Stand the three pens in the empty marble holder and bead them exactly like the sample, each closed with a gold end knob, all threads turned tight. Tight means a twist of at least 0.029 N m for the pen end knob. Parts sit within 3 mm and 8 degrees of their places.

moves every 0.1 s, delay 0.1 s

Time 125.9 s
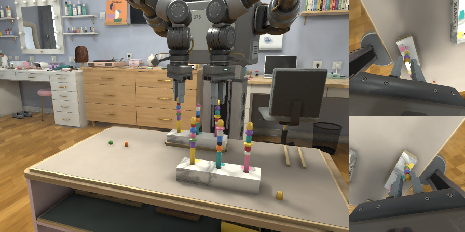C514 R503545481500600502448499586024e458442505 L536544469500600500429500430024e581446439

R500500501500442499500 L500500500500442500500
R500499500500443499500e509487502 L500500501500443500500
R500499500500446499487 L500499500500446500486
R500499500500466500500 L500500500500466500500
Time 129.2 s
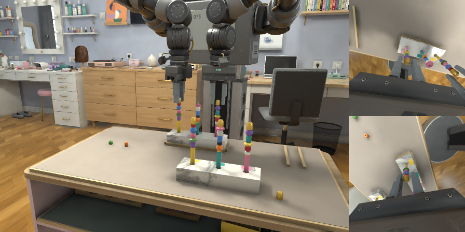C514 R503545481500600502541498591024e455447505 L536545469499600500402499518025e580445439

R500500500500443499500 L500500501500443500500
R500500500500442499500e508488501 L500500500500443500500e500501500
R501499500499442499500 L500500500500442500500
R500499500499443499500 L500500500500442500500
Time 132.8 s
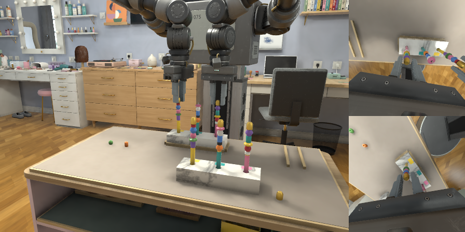C514 R503545481500600501560499580024e454449505 L536545469500600500408500539025e580445439

R500499500500442499500 L500500500500442500500
R499499500500442499500e507487501 L500500500500442500500e501501499
R500500500500442499500 L500500500500443500500
R500500500499442499500 L500500500500442500500
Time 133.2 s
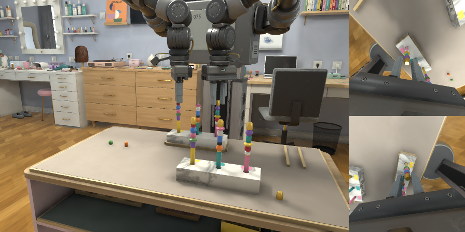C514 R503545480500600502478498598024e457444505 L536544469500600500410500456025e580446439

R500500501500443499500e507489501 L500500500500442500500e501502500
R500499500500442499500 L500499500500442500500
R500499500500442499500 L500499501500443500500
R500500500499442499500e509488501 L500500501500442500500e500501499
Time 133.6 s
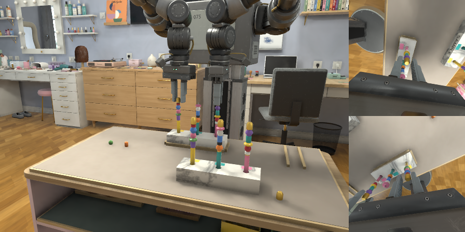C514 R503545481500600502412499547024e460439506 L536544469500600500475500403025e581447439

R500500500500446499486 L500500500500446500486
R500499500500467500500 L500500500500466500500
R500500501500492500500 L500500500500491500500
R500500501500522500500 L500500500500522500500
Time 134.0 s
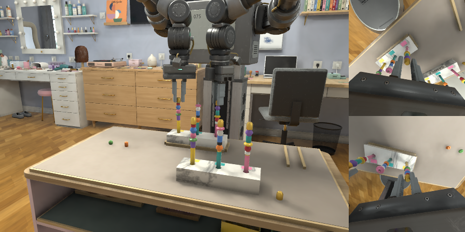C514 R503545481500600501401500488014e463435506 L536545469500600500535500406015e581447438

R500500500500545500500 L500500500500546500500e500497501
R500500500500556501500 L500500500500556500500
R500500500500558501500e493510499 L500500500500558500500
R500501500500558501500 L500500500500558500500
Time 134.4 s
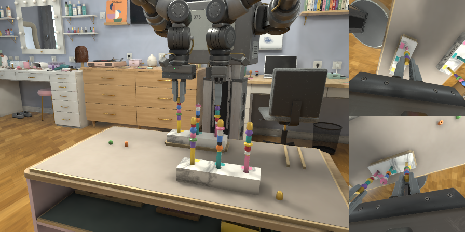C514 R503545481500600501414499550014e460439506 L536545469500600500471500404014e581447439

R500500500500558501500 L500500500500558500500e499496501
R500500500500558501500 L500500501500558500500
R499501500500558501500e495510499 L499500501500558500500
R500501501501558501500 L500500501500558500500
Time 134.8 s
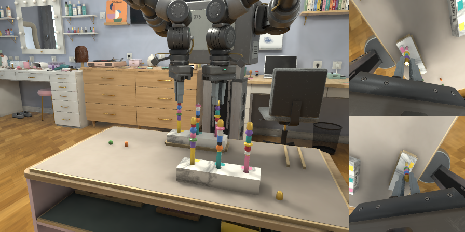C514 R503545480500600501481499598014e457443505 L536545469500600500409500459014e580446439

R500500501501558501500 L500500500500558500500e499496501
R500500500501558501500 L500500500500558500500
R500501500500558501500e496510499 L500500500500558500500
R500501500500558501500 L500500500500558500500
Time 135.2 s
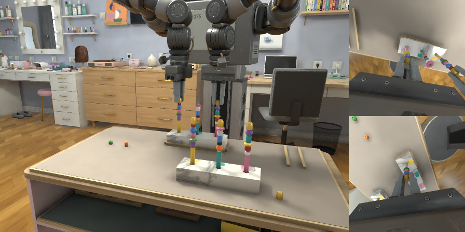C514 R503545481500600502554499584014e455448505 L536545469500600500405500532014e580445439

R500500501500554501500 L500500500500554500500
R500500500500534500500 L500500500500534501500
R500501500500512500500 L500500500500513501500
L500500500500502500500
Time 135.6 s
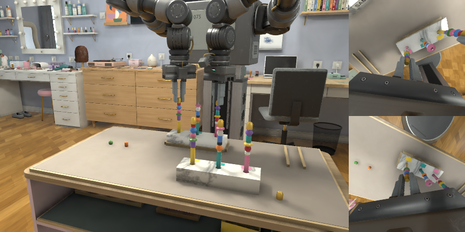C514 R503545481500600501596499527014e453452505 L536545469500600500451500587014e580445439

hold
R500500500500500500510 L500500500500500500510
L500500500500500500500
R500500500500495500500 L500500500500495500500e499497501
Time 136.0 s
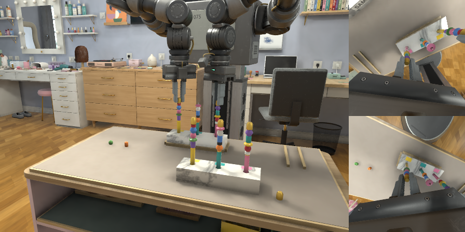C514 R503545481500600501596499526014e453452505 L536545469500600500452500588014e580445439

R500500500500475500500e503493500 L500500500500476500500e499497501
R500500501500455499500 L500499500500455500500
R500500501500445499500 L500500501500444500500
R500500500500443499500e505487501 L500500500500443500500
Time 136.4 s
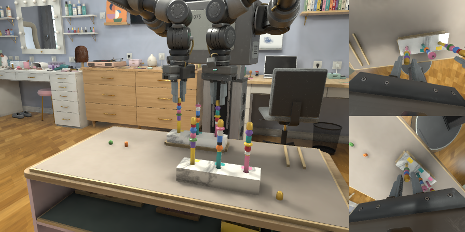C514 R503545481500600502576499566024e454450505 L536544469500600500418500558024e580444440

R500500499500441499500 L500500500500442500500
R500500500500442499500 L500500500500442501500e501500500
R500499500500442499500 L500500501500442501500
R500499501499442499500 L500499500500442500500
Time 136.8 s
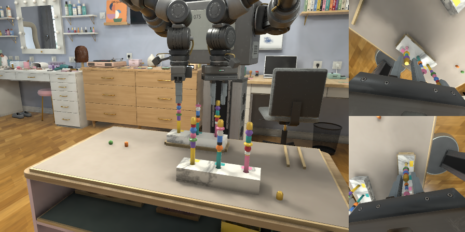C514 R503545481500600502499498600024e456445505 L536545469499600500403499476024e580445439

R500500500499442499500e507487501 L500499500501442500500
R500500500500442499500 L500500500501442500500
R500499500500442499500 L500500500500442500500e499501500
R500500500500443499500 L500500500500442500500
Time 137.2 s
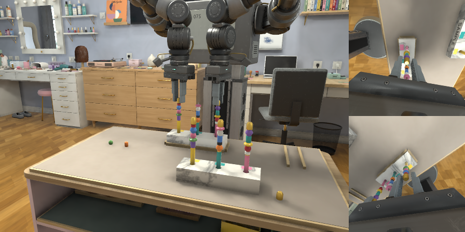C514 R503545481500600502424499565024e459440505 L536544469499600500455500411024e581447439

R499500500500442499500e510489501 L500500501500442500500
R500500500500446499486 L500500501500446500486
R501499501499466500500 L500500500500466500500
R500500501500491500500 L500500500500491500500
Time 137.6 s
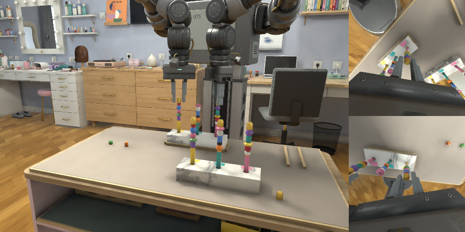C514 R503545481500600502400500492017e462436506 L536544469500600500532500405015e581448438

R500500500500522500500 L500500500500522500500e500496501
R500500500500546500500 L500500500500546500500
R500500500500556501500e492509499 L500500500500556500500
R500500500500557501500 L500500500500557500500
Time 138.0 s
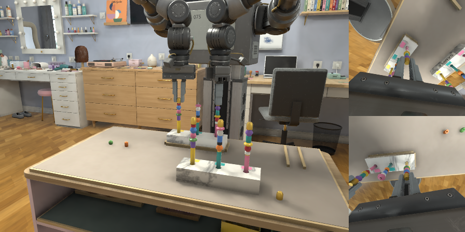C514 R503545481500600502405500531014e461438506 L536544469499600500492500400014e581447439

R500500500500558501500 L500500500500558500500e499496501
R500500500500558501500 L500500500500558500500
R499500500500558501500e495510499 L500500500499558500500
R499500500501557501500 L500500501499557500500
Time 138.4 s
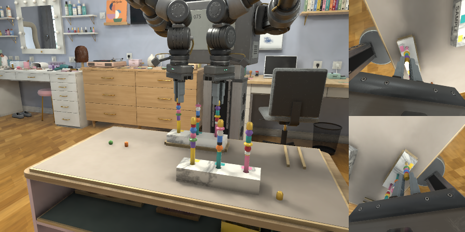C514 R503545481501600501461499592014e457442505 L536545469500600500419500441014e581446439

R500500501501558501500 L500500501500558500500
R500500501500558501500e496510498 L500500500500558500500e499496502
R500500500500558501500 L500500500500558500500
R500500500501557501500 L500500500500558500500
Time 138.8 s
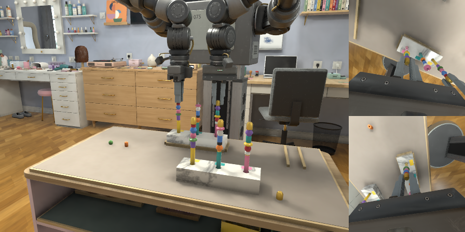C514 R503545481500600501544499590014e455447505 L536545469500600500402500522014e580445439

R500500500501558501500e496511499 L500500500500558500500
R500501500500554501500 L500500500500554500500
R501500501500535500500 L500500500500535500500
R500500501
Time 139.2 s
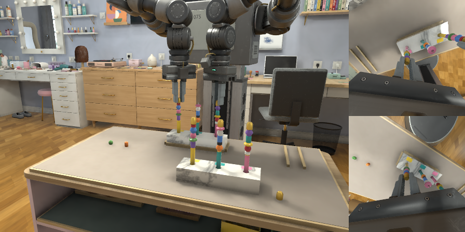C514 R503545481500600502595500531014e453452505 L536545469500600500447500585014e580444439

hold
R500500500500500500500
hold
hold
R500500500500499500510 L500500501500500500510
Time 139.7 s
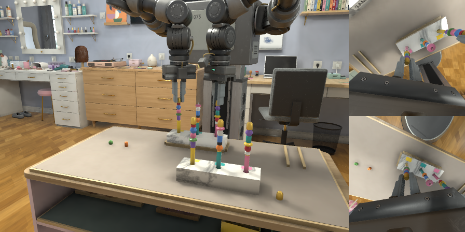C514 R503545481500600501596499527014e453452505 L536545469500600500451500587014e580445439

R500500500500495500500 L500500501500496500500e497497502
R500500500500476500500 L500500500500476500500e499498501
R500500500500455499500e503489501 L500500500500455500500
R501499500500444499500 L500500500500444500500
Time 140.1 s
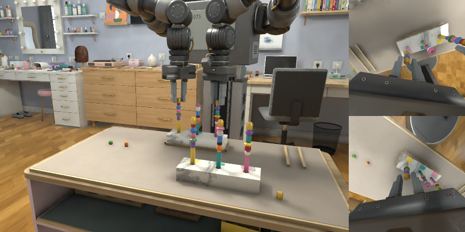C514 R503545481500600501587499549024e453452505 L536545469500600500432500573024e580444440

R501499501500442499500 L500500500500442500500
R500500501500442499500 L500500500500442500500e501501499
R499500500500442499500 L500499500500442500500
R499500500500443499500e507487501 L500499500500442500500
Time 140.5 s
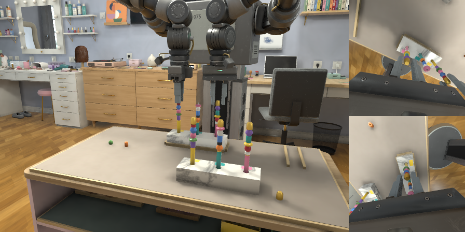C514 R503545481500600502520498598024e455447505 L536545469500600500400500497024e580445439

R500500500500442499500 L500500501500442500500
R501499500499442499500 L500500501500442500500e499502500
R501499500499442499500 L500500500500442500500
R499499500500442499500e508489501 L500500500500442500500
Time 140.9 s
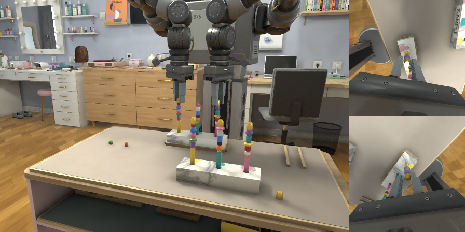C514 R503545481500600501439499579024e458442505 L536544469500600500437500422024e580446439

R499500500500443499500 L500500500500442500500
R500500500500442499500e509488502 L500500500500442500500e500500500
R501500501500446499486 L500500500500446500486
R500499501500466500500 L500499500500467500500
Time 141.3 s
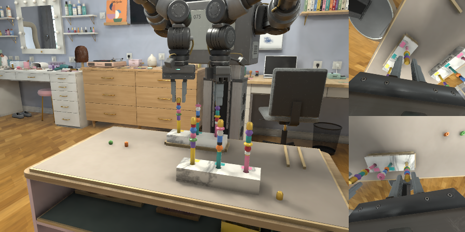C514 R503545481500600502400500507024e461437506 L536545469500600500517500401024e581447439

R500500500500492500500 L500499501500492500500
R500500500500522500500 L500500500500522500500
R500500500500545500500e493507499 L500500500500545500500
R499500500500555501500 L500500500500555500500
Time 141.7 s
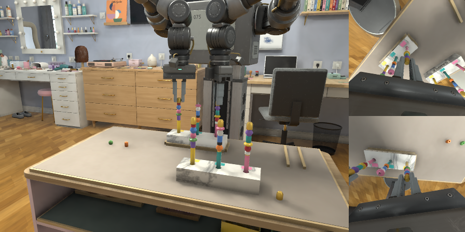C514 R503545481500600502401500510014e462437506 L536544469500600500513500401014e581447438

R500500500500558501500 L500500500500558500500e498496502
R500500500500558501500 L500500500500558500500
R500500500500558501500 L500500501500558500500
R500501500500558501500e495510499 L500500501500558500500e499497501
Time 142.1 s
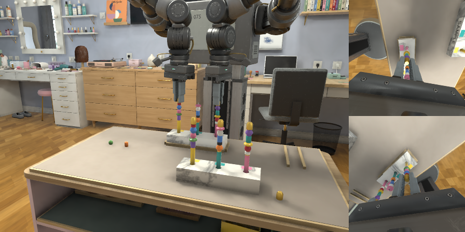C514 R503545481500600501443499582014e458441506 L536545469500600500434500425014e581446439

R500500500500557501500 L500500500500558500500
R500500501501558501500 L500500500500558500500
R500500501501558501500 L500500500500557500500e499497501
R500501500500558501500 L500500500500557500500
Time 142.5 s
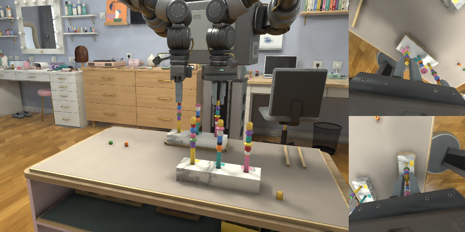C514 R503545481500600501524499597014e455446505 L536545469500600500400500501014e580446439

R500501500500558501500e497509499 L500500500500558500500
R500500500500558501500 L500500500500559500500
R500500500500554501500 L500500500500554500500
R500501500500534500500 L500500500500534500500e499497501
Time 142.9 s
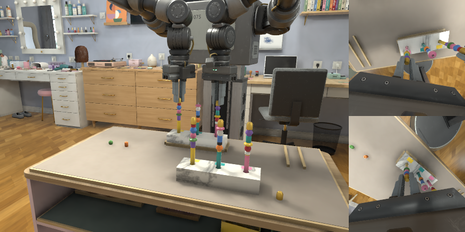C514 R503545481500600501589500546014e454450505 L536545469500600500435500576014e580445439

hold
L500500501500502500500
R500500500500500500500
hold
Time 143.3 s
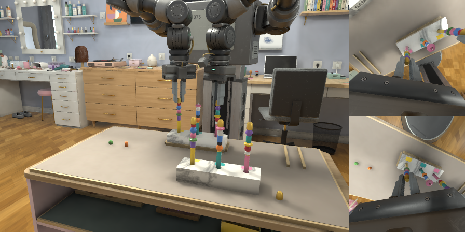C514 R503545481500600501596500527014e453452505 L536545469500600500452500587014e579444440

hold
R500500500500499500510 L500500500500500500510
R500500500500495500500 L500500500500496500500
R500500500500476500500 L500500500500476501500
R500500500500455499500e505491500 L500500500500454501500
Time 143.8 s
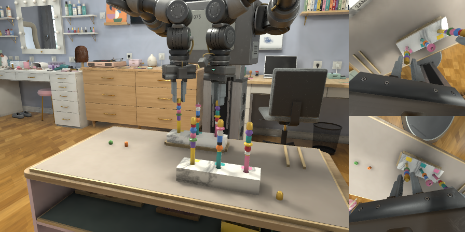C514 R503545481500600501596500529024e453452505 L536545469500600500450500586024e579444440

R501500501500444499500 L500500500500444500500
R500500501500442499500 L500499500500442500500e500501500
R500500500500442499500e506487501 L500499501500442500500
R500499500500442499500 L500500500500442500500
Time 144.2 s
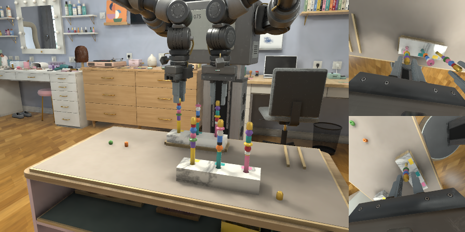C514 R503545481500600501551499586024e454448505 L536545469500600500404500529024e580445439

R500499500500442499500 L500500500500442500500
R500500500500442499500 L500500500500442500500e501500499
R500500500499443499500 L500500500500443500500
R500500501499442499500e508488501 L500500501500442500500
